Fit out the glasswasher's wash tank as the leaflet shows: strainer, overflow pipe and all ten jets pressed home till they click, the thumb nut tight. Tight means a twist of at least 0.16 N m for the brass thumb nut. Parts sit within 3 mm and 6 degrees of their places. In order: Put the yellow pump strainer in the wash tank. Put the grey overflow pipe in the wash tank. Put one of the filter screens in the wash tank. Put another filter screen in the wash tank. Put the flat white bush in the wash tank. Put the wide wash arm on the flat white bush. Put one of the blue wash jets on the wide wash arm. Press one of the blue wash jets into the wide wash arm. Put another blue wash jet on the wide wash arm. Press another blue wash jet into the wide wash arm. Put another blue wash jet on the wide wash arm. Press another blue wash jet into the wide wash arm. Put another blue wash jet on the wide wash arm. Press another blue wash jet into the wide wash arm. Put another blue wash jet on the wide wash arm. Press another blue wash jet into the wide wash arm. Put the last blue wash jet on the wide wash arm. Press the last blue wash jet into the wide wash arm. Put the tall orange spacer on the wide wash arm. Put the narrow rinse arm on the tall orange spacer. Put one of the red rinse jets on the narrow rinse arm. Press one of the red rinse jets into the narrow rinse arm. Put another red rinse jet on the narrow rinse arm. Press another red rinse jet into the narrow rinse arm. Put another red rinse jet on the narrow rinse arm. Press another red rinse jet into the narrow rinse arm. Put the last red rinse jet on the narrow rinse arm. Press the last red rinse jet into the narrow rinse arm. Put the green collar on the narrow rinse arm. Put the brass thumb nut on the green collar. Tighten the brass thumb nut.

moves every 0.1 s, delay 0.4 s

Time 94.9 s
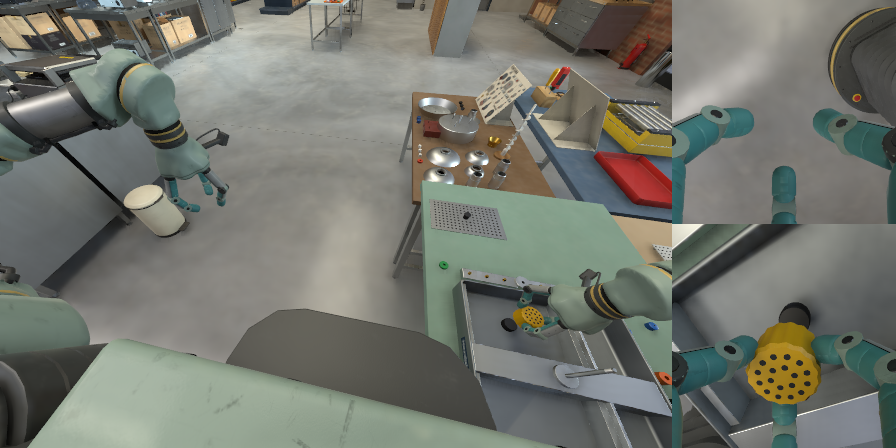C551 R619641294490599513531515406040t500472645i524515646m476515646e648557224 L427594346500600500598500481046t500531647i527484647m473485647e375543298

R500526503
R499527501
R500524499
R499518499
R500513499
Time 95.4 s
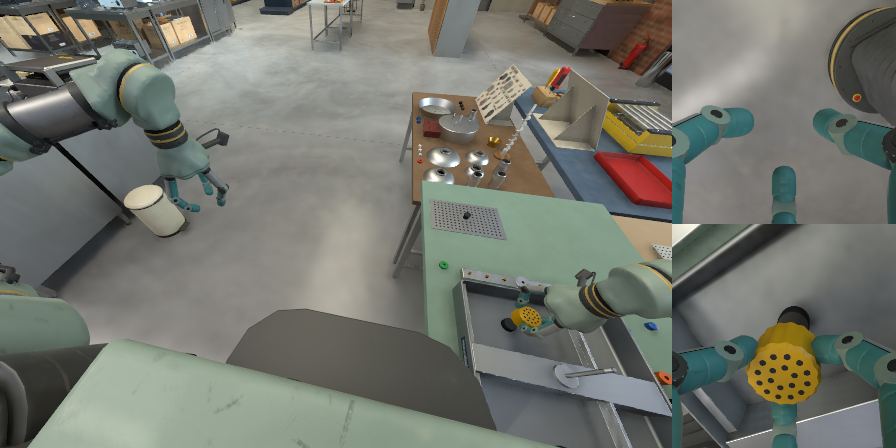C551 R619644295491599511531513406040t500472645i524515646m476515646e648559228 L427594346500600500598500481046t500531647i527484647m473485647e375543299

R500511499
R500511499
R500511499
R499511499
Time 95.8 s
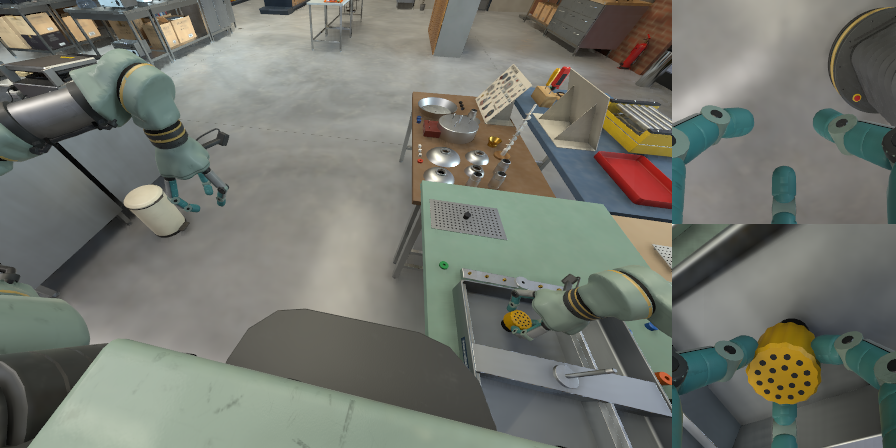C551 R619652295491599510531512406040t500472645i524515646m476515646e647561231 L427594346500600500598500481046t500531647i527484647m473485647e375543298

R499511499
R499510499
R499510499
R500512499
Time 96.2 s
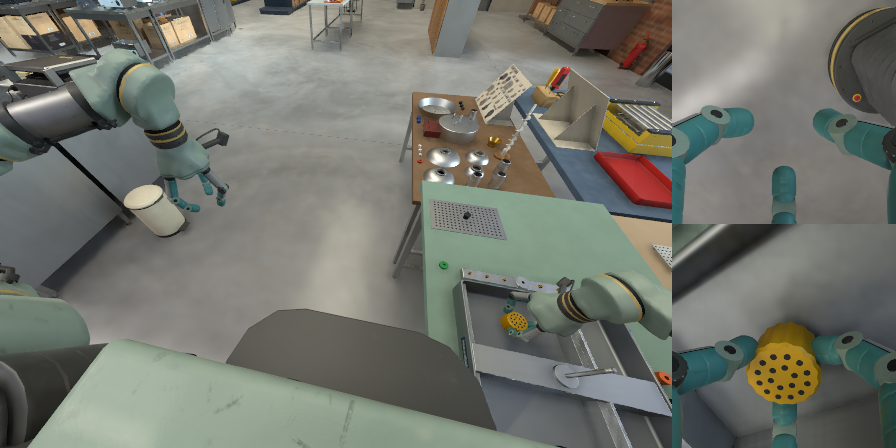C551 R620655295492599510531512406040t500472645i524515646m476515646e647563232 L427594346500600500598500481046t500531647i527484647m473485647e375543298

R500512498
Rt500527486i465480477m534480477
R499507499
R499504499
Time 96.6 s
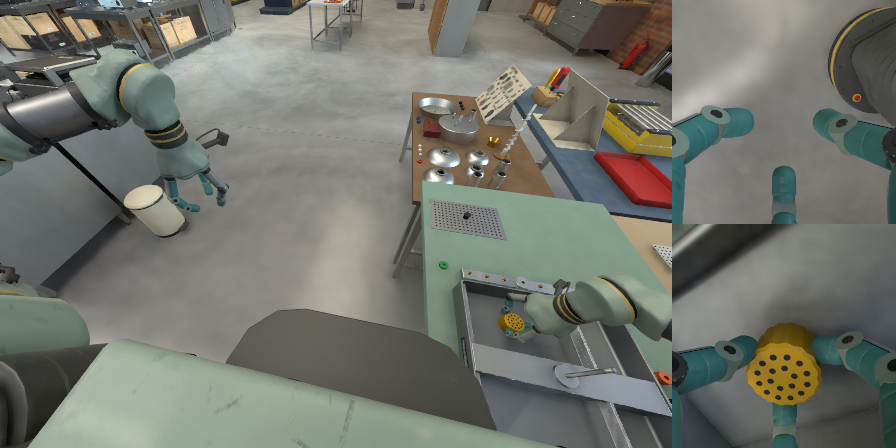C551 R620658296492599510531512406040t500472645i524515646m476514646e647564233 L427594346500600500598500481046t500531647i527484647m473485647e375543299

R499500498
R499497498
R499496498
hold
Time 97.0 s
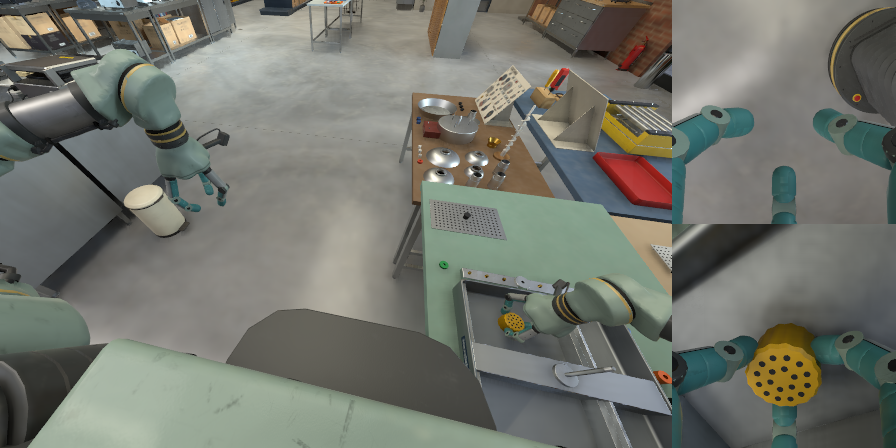C551 R620658296492599511531513406040t500473645i524515646m476514645e648564234 L427594346500600500598500481046t500531647i527484647m473485647e376543300

hold
hold
Rt500521491i473484485m527484485
R499497499t500507498i490494497m510494497
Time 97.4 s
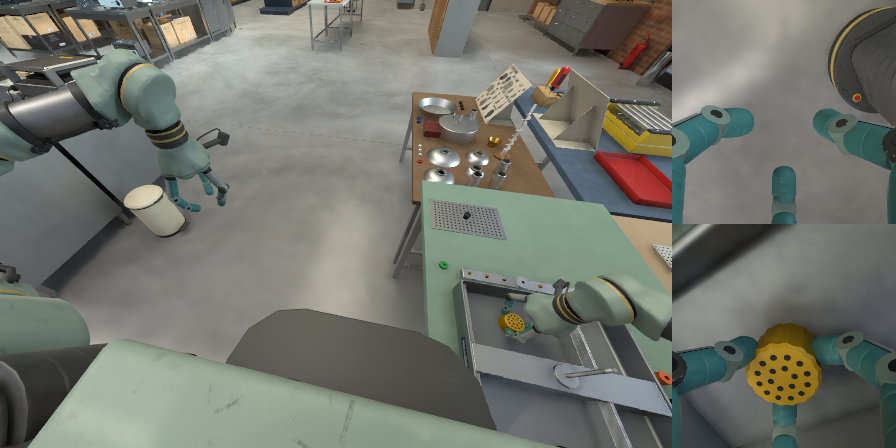C551 R619658295492599510531512406040t500473645i524515646m476514645e647563232 L427594346500600500598500481046t500531647i527484647m473485647e375542298

Rt500499500i500501500m499500500
R499498499t500498500i501501500m498501500
Rt500497499i502501499m498501499
Rt500497500i503502500m497502500
Rt500492500i507504499m493504500
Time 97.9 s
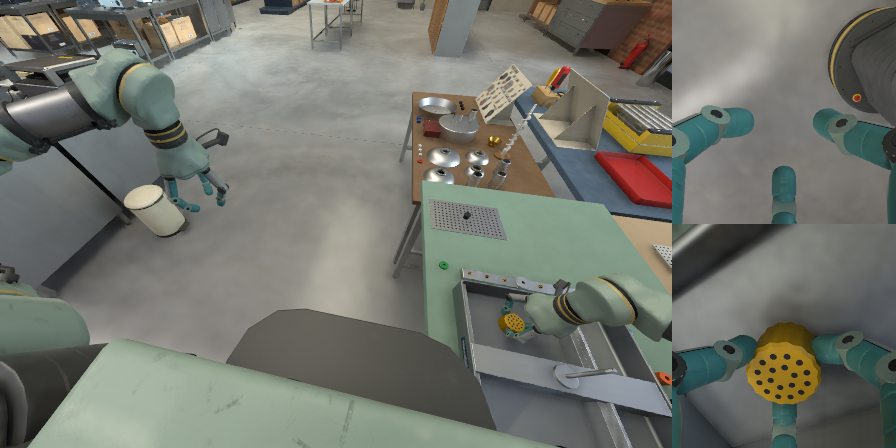C551 R619657295492599510531512406042t500471646i525515647m475515646e647563232 L427594346500600500598500481046t500531647i527484647m473485647e375542298

Rt500494501i507504500
Rt500495501i505502500
hold
hold
hold
